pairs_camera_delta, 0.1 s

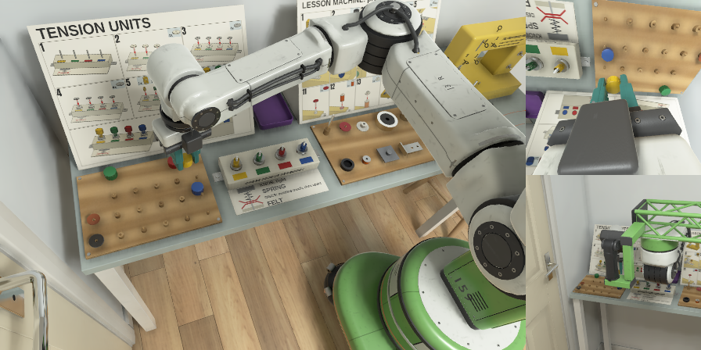R -159 -33 736, -12 54 83, -81 43 -40, 25. Base. Camera 704, 12 -54 -83

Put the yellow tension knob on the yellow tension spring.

position x=+38 y=-10 z=+10 rotation rx=+2.4 ry=-11.9 rz=-18.6 grip=-6 | base forward=+0 left=+0 turn_left=+0.0
